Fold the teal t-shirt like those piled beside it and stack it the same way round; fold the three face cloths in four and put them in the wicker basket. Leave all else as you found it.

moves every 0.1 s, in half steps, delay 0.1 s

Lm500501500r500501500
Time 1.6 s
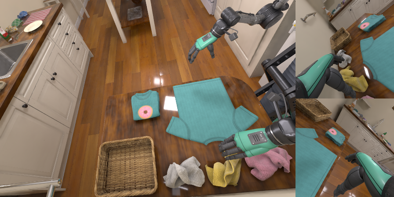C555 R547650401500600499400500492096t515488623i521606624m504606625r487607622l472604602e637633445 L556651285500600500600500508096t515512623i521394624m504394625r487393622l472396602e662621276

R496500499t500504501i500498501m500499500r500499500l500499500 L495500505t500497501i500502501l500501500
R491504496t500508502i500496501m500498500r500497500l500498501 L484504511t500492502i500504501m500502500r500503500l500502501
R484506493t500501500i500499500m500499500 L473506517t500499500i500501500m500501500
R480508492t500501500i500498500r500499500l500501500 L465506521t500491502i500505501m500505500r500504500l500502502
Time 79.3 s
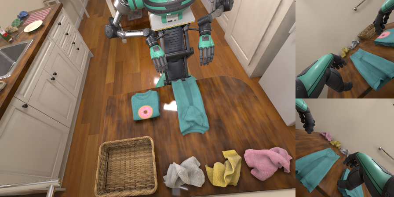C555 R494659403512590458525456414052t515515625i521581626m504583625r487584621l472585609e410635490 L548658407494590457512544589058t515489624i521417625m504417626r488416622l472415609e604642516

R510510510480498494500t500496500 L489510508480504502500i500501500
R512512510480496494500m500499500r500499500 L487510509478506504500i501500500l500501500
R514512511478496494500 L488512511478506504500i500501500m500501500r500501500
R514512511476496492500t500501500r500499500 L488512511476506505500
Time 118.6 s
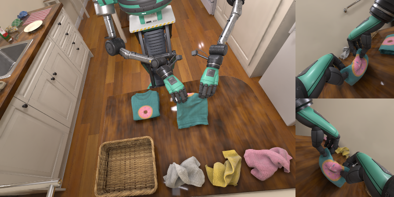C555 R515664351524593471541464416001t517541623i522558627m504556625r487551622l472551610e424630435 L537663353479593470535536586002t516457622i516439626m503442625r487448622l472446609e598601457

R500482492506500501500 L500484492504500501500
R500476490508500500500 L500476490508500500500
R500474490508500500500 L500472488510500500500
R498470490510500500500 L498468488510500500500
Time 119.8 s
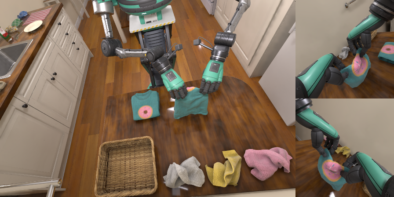C555 R514647348523597493541484410001t517541623i522558627m504556625r487551622l472551610e424621421 L536645350478597491535516592001t516457622i516439626m503442625r487448622l472446609e599592448

R491468508512500500500e490482481 L489468506512500500500
R489472508510500500500e486480478 L490472510510500500500
R489476508509500502500e486482480 L492476510510500500500
R492478510508500500500e491488487 L494478509508500500500
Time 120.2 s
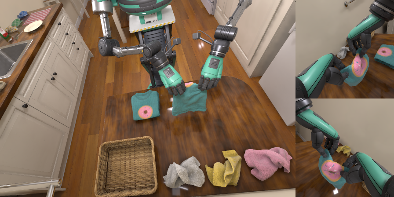C555 R512641349523597500541491409001t517541623i522558627m504556625r487551622l472551610e422618417 L534639351478597499535509593001t516457622i516439626m503442625r487448622l472446609e599590446

R494482509508500500500 L493482507506500501500
R495490505 L497490505
L498496502502500500500
R500498500
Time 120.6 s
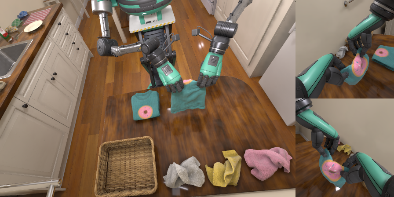C555 R511638351522597505541495409001t517541623i522558627m504556625r487551622l472551610e421616416 L533636353477597503535505594001t516457622i516439626m503442625r487448622l472446609e599589445

hold
hold
hold
hold
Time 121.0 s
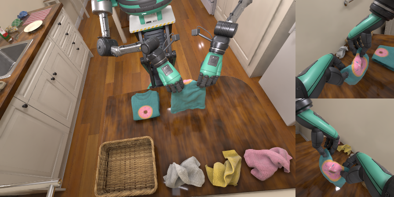C555 R511638351522597505541495409001t517541623i522558627m504556625r487551622l472551610e421616415 L533636353477597503535505594001t516457622i516439626m503442625r487448622l472446609e599589445

hold
hold
hold
hold
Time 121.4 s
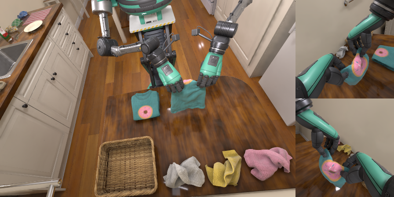C555 R511638351522597505541495409001t517541623i522558627m504556625r487551622l472551610e421616415 L533636353477597503535505594001t516457622i516439626m503442625r487448622l472446609e599589445

hold
hold
hold
hold
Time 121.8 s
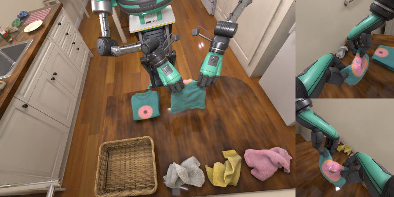C555 R511638351522597505541495409001t517541623i522558627m504556625r487551622l472551610e421616415 L533636353477597503535505594001t516457622i516439626m503442625r487448622l472446609e599589445

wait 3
R493498507 L491498508
R486498513502498500500 L485498515502498500500
R481500518 L481500520
R479500520504498499500 L479500520504498499500
R477500521 L476498523
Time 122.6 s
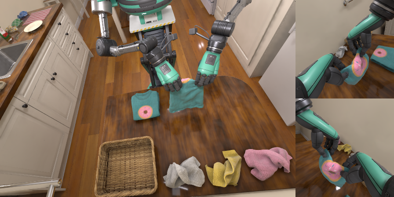C555 R509637353522597506542496409001t517541623i522558627m504556625r487551622l472551610e419617417 L531636355477597504534504594001t516457622i516439626m503442625r487448622l472446609e599589446

R476498523504498501500 L474498523504498501500
R472498526504498501500 L472500526504498501500
R470498526504498499500 L471498528504498499500
R468500526504498499500 L469498530504498499500
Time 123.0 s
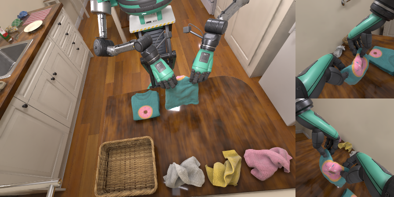C555 R503637358522597508543498410001t517541623i522558627m504556625r487551622l472551610e413618419 L525636360477597506533502594001t516457622i516439626m503442625r487448622l472446609e599590446

R469500530506496501500 L467498531506498501500
R467498531506496501500 L465500531506498501500
R465500529506498501500 L463500532506498501500
R463500530506498501500 L462500534506498499500
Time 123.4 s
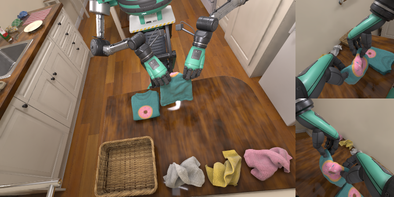C555 R497637364522597512545501411001t517541623i522558627m504556625r487551622l472551610e407619423 L519636367477597509531499595001t516457622i516439626m503442625r487448622l472446609e598591445

R461500532506498501500 L462498534504498499500
R459498532504498501500 L459498532504498501500e492504489
R459500532506498501500 L457498533506498501500
R457500531506500501500 L457498533506500501500
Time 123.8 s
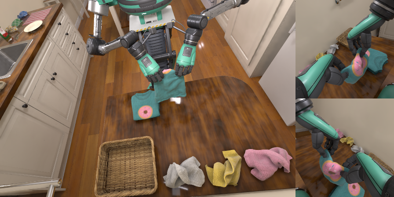C555 R489637371522596516546504411001t517541623i522558627m504556625r487551622l472551610e399619428 L510636374477596512530495595001t516457622i516440626m503442625r487448622l472446609e597593444

R455502533506500501500 L456500535506500501500
R453500533506500501500 L454500535506500501500
R450500534506498501500 L448500535506500501500
R444500535508498500500 L444500535508500500500
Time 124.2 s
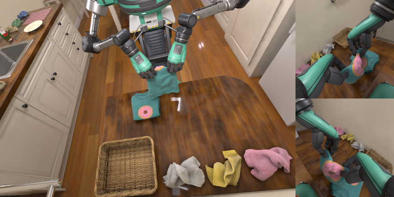C555 R479637378522596520546508411001t517541623i522558627m504556625r487551622l472551610e390618434 L501636381476596516530491595001t516457622i516440626m503442625r487448622l472446609e593596441

R442502538508500500500 L442502538508500500500
R440502538509500502500 L438502538506500501500
R438502538509500502500t503534482 L438502538506500501500
R440504536508500500500 L440502538508500500500
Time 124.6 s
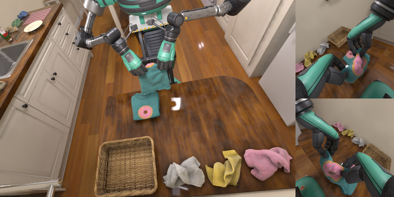C555 R467638386521595525546513412001t517541623i522558627m504556625r487551622l472551610e379614442 L489636389475595521530487595001t516457622i516440626m503442625r487448622l472446609e586601435

R441504534506500501500 L442504536
R445504531506500501500i497475489m500489495 L445504531506500499500e458516473
R450504528506498501500e452442536 L450504528506500499500
R460506524506498501500 L459504522504500501500
